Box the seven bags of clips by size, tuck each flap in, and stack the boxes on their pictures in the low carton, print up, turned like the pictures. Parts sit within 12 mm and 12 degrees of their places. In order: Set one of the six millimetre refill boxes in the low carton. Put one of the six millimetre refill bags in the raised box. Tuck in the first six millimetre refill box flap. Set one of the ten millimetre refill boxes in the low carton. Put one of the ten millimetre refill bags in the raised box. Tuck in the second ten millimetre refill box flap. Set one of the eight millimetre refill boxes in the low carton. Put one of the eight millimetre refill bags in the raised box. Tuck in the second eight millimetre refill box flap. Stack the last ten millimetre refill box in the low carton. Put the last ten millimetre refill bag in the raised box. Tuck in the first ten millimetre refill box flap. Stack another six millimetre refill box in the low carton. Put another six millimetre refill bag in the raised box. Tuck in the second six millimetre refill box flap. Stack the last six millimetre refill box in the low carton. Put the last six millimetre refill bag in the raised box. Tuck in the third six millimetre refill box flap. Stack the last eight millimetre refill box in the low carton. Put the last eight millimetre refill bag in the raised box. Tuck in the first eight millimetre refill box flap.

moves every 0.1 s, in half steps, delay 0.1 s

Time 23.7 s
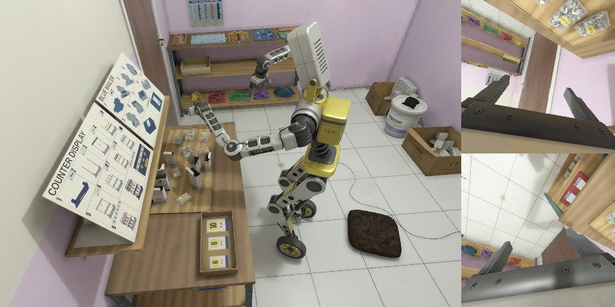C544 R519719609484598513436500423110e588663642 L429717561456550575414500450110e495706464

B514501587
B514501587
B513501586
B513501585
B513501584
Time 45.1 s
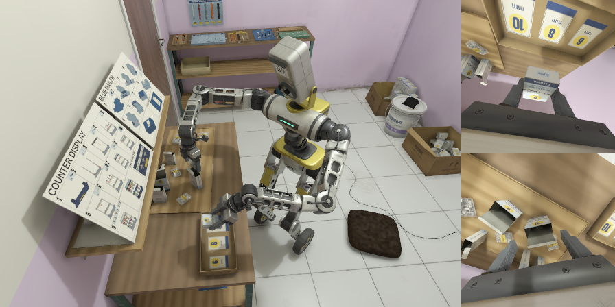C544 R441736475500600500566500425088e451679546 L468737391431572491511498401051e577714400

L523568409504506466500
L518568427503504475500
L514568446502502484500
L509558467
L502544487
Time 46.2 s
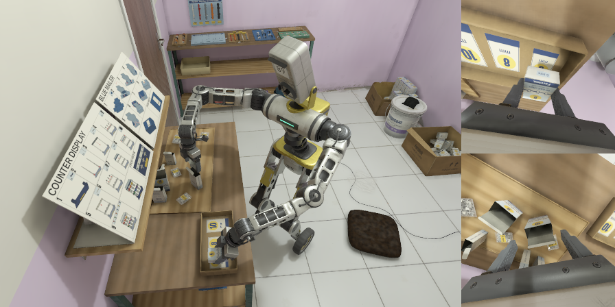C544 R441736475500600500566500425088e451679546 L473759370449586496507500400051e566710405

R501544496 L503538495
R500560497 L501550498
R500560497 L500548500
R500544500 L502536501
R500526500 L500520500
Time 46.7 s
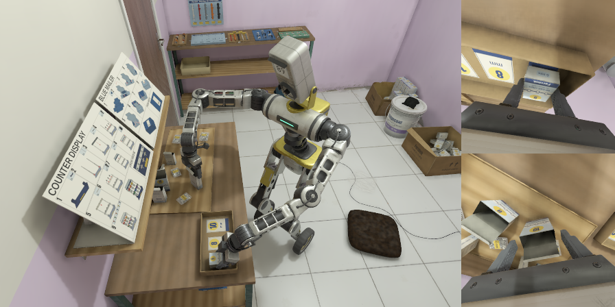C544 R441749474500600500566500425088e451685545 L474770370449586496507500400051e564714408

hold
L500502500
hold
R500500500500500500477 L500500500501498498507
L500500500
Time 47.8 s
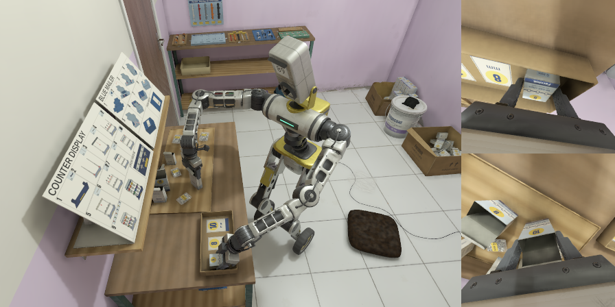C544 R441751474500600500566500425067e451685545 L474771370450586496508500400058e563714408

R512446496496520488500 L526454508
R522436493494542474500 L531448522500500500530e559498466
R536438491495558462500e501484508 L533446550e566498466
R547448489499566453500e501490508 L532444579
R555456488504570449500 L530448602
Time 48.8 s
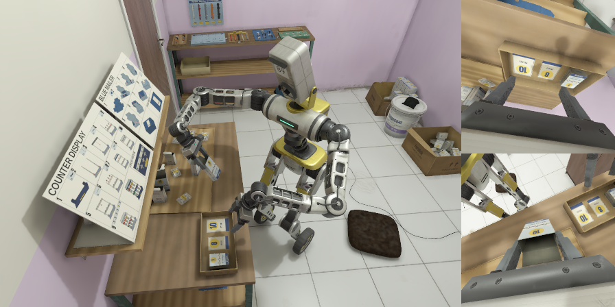C544 R461725469557580480473495404067e451683549 L489745409447585497507500400088e588716398

R518484495505508489500 L502452632512528552500
L497450635512530560500
L490450635510530566500
L480452633510528566500
L463462621509524560500
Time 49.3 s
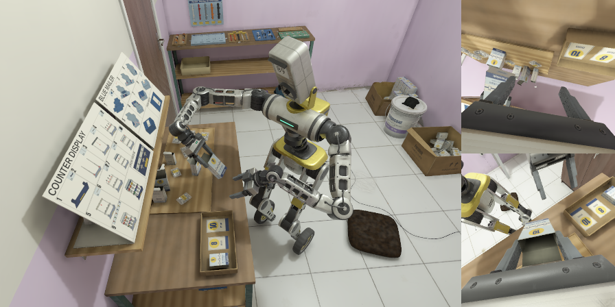C544 R464722468561576479467501406067e451683549 L489733441417552518482505402088e597728402

L446474604506520551500
L432492572502512531500
L424506545501504513500
L435512525
L454510514
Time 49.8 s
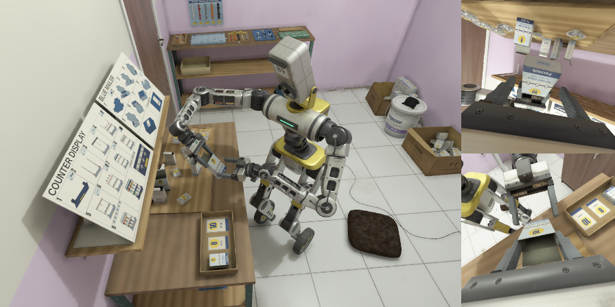C544 R464722468561577479467500406067e451683549 L474728465407518533467500406088e587741417

L477506505500500500500
L492502501
hold
hold
L500502500500500500476
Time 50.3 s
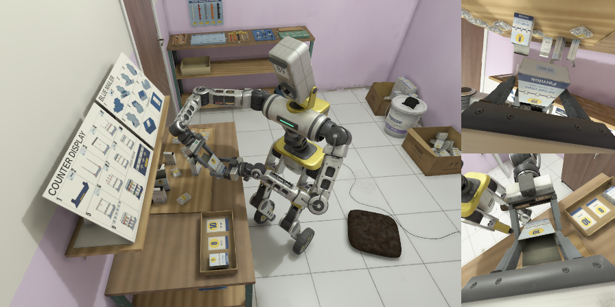C544 R464722468561577479467500406067e451683549 L468729467407517533466500406088e581741419

hold
hold
L500500500
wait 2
R500500500500502500517
hold
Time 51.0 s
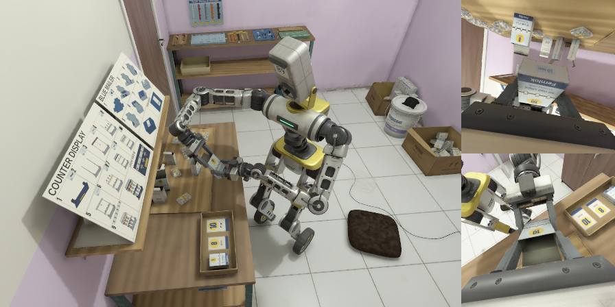C544 R464722468561576479467501406084e451683549 L468729467407517533466500406067e581741419

hold
hold
R494494501
R487482505
R474466509
R462452512
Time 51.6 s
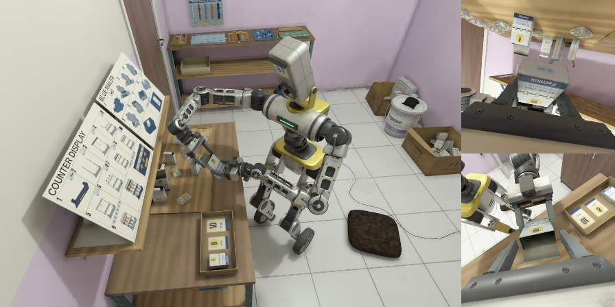C544 R461718469561577479466500406084e451681549 L468729467407517533466500406067e581741419

R458454524e502478504
R460472546502504501500
R464496572504512505495 L500494500
R463514597507526507500 L499480502
R462524613511538508500 L497456505
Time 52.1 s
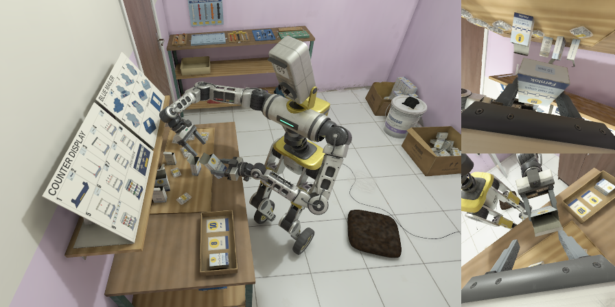C544 R451713484556579475457502410079e453680561 L468728467407517533466500406067e581741419

R460530619513544509500 L494426508
R463534618512546511500 L493402507500494500500
R466536618510546510500 L490390507501482498500e432474516
R465538619509548509500 L486392510498472499500
R465540619507548507500 L483402510498468499500
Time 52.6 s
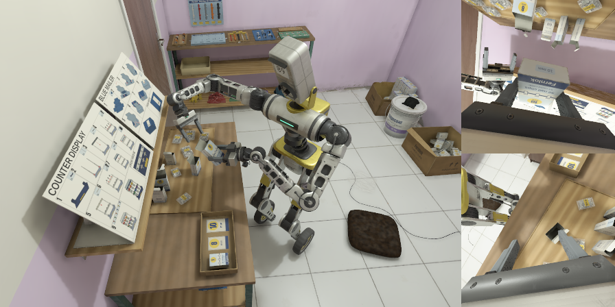C544 R442721513537586464426504433079e465684585 L466705469405518525474500403067e570736420

R466538618504548505500 L482430512500468500500
R467538619502548504500e578520563 L482470514502474501500
R466540618502550504500e573520552 L481516516500476500500
R466542618499550504500e570518542 L481558513500470500500
R467542619498544503500e565516533 L485588511499468502500
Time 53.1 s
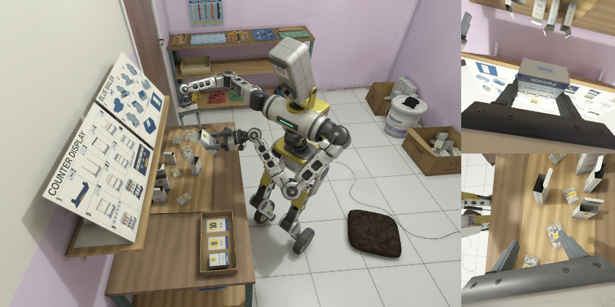C544 R431733549512588453402501478079e489690607 L460699473402518496504500400067e554734436

R468542617496534502500 L487606511499474502500
R470546616497524500500 L491608509500482500500
R473548618 L493596507500492500500
R474550616e487508494 L495574507e527522507
R475552608e473510486 L496552502e517512500
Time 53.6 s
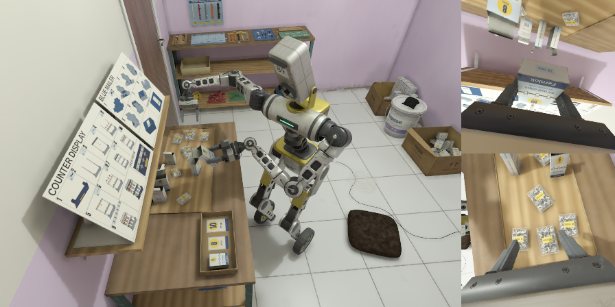C544 R424744578502586450400500497079e495692610 L458723475403517482518499402067e562744444

R478552587502500501500 L496532502e510506500
R485548553 L499514502
R490542517
R496536495 L501500498
R499526487
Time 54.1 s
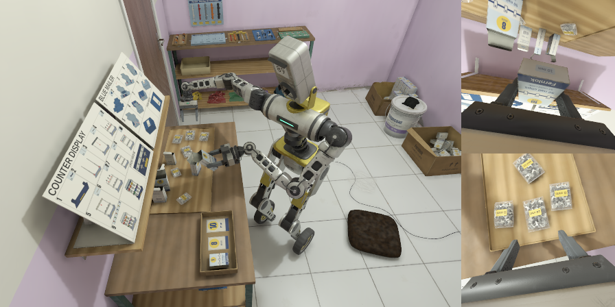C544 R420758593502587450400500497079e488694606 L458729476403517482518499402067e564746444

R499514492 L500500500
hold
hold
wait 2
R501514488
R500530476
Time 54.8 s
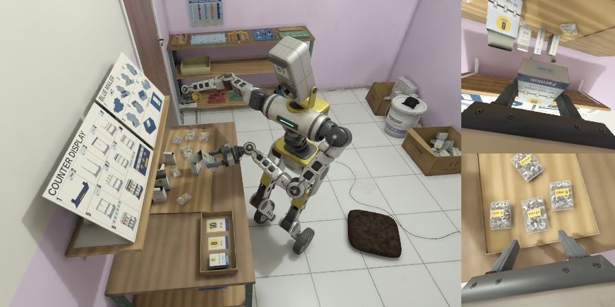C544 R420760592501587450400500497079e488694605 L458729476403517482518499402067e564746444

R499542470
R501544471
R501532481
R501518491
R500508497
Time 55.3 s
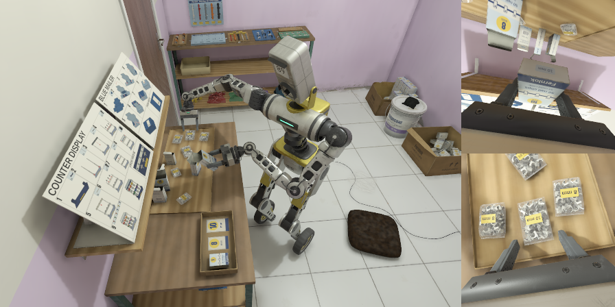C544 R420769585502587450400500497079e486695604 L458729476403518482518499402067e564746444

hold
R500500500
R500500500500500500474
hold
R500500500
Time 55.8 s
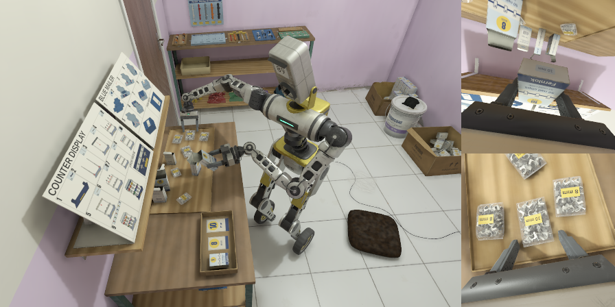C544 R420770585501587450400500497069e486696604 L458729476403517482518499402067e564746444

hold
hold
hold
R500484500e509504504
R501466498
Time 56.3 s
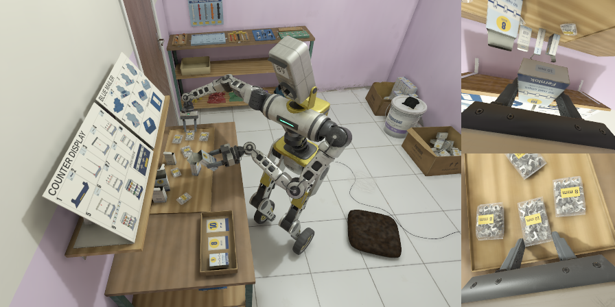C544 R420770585502587450400500497056e486696604 L458729476403517482518499402067e564746444

R503446485
R506432470
R509418445
R512412425e521490512
R514412412499496502500e514494508
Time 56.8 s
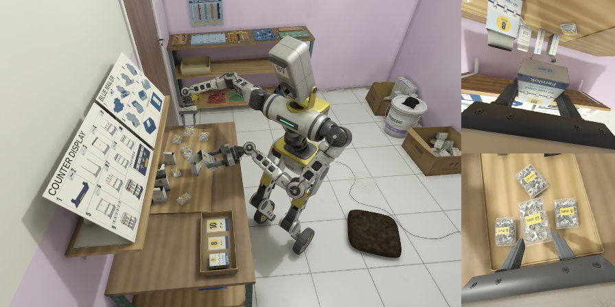C544 R422752576501587450400500497055e492693608 L458729476403517482518499402067e564746444

R514416407501490506500e502498501
R513422406508470523500
R511426405516448543500
R513432406523430551500
R511434408529424552500
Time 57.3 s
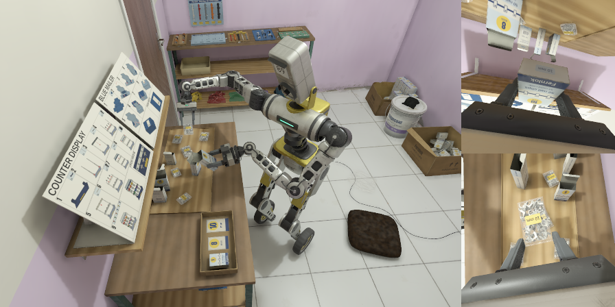C544 R425733554496590457405484475055e492691608 L458729476403517482518499402067e564746444

R510436406533420550500
R511438405536420545500
R512442403538420539500
R512444403541420536500
R512446400546420532500
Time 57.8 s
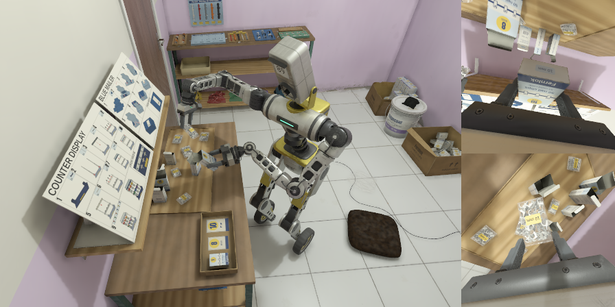C544 R428716528479595478461471413055e477686598 L458729476403517482518499402067e564746444

R512448396545426527500e419464393
R514452390532450518500e432456388
R516454387516474509500e446458386
R520462382506490502500e459462385
R520470382
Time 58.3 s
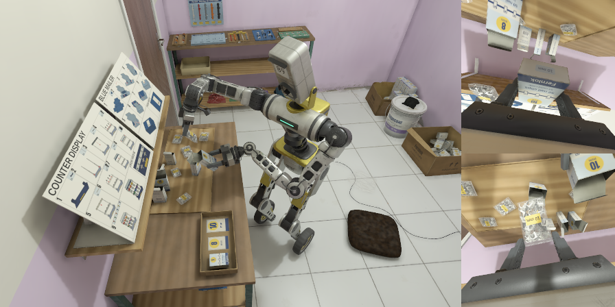C544 R432702500466594494517500402055e457677570 L458729476403518482518499402067e564746445

R516484394
R514498412
R509510438
R506514460
R503512482
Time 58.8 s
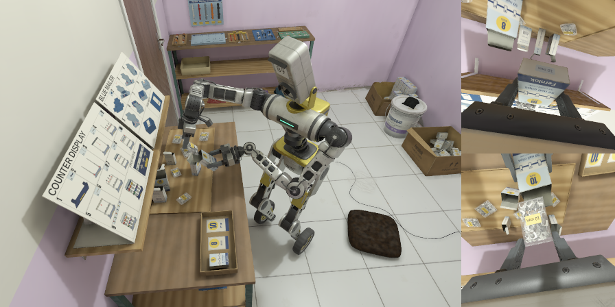C544 R436699473467594494518500402055e452671544 L458729475403517482518499402067e564746444

hold
hold
hold
hold
R504510501
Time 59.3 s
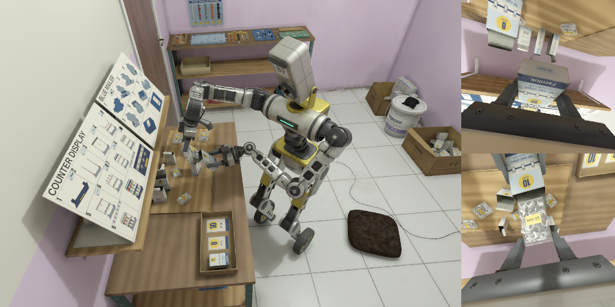C544 R436700472467594494518500402055e452671543 L458729476403517482518499402067e564746444

R510522503
R519532504
R528536505
R531538508
R531538508
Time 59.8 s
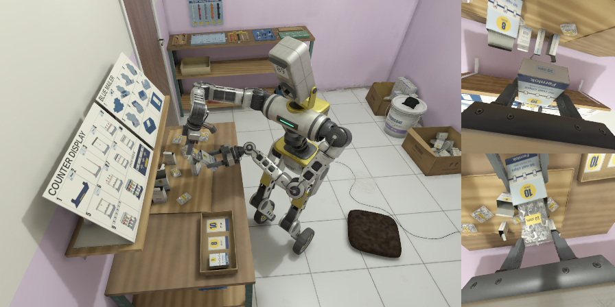C544 R440706472467594494518500402055e452674545 L458729475403518482518499402067e564746444

R531538505
R531536505
R522526503
R512516504500500500511
hold
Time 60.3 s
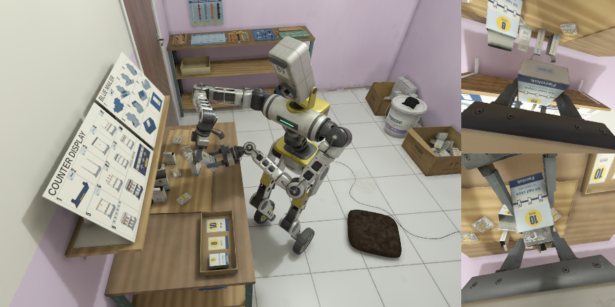C544 R448716474466594494518500402055e451677547 L458729475403517482518499402067e564746444

hold
hold
hold
hold
R497494498501500491500
R492488497502500480460
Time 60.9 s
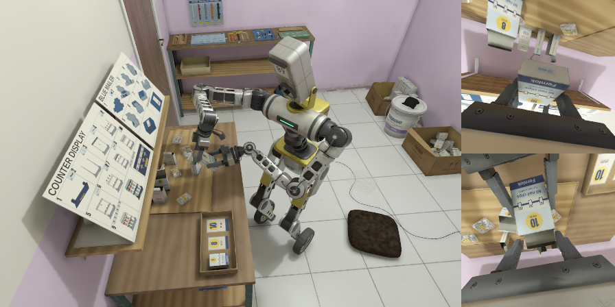C544 R448717474467594494518500402066e451677547 L458729476403518482518499402067e564746444

R483484496507500463460
R475482494509500450464
R469490492508500447500
R466504493507500451500
R466520493507500463500
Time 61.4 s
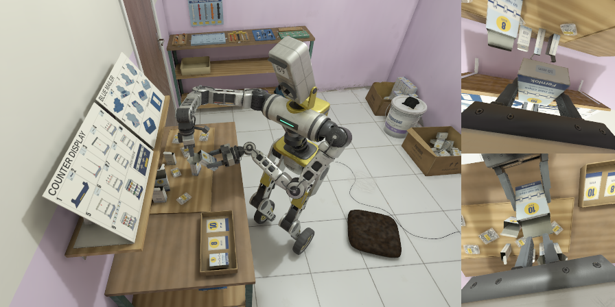C544 R441714472510599501518499402020e451678540 L458729476403518482518499402067e564746444

R469532495504500473500
R484540498503500485500
R500538500502500494500
R516518502501500498500
R524496505
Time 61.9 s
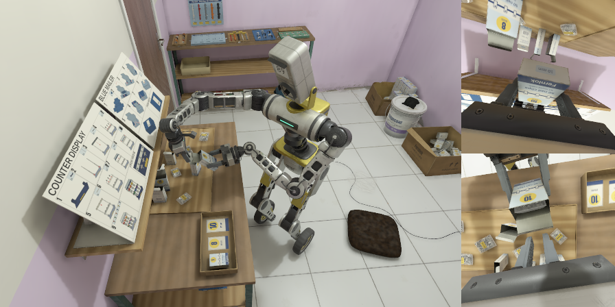C544 R439722472524597504518499402020e451682536 L458729476403518482518499402067e564746444

R525476506e501484516
R525468506e501476513
R533474506e501476516
R537488507e500486517
R534504507e500500517
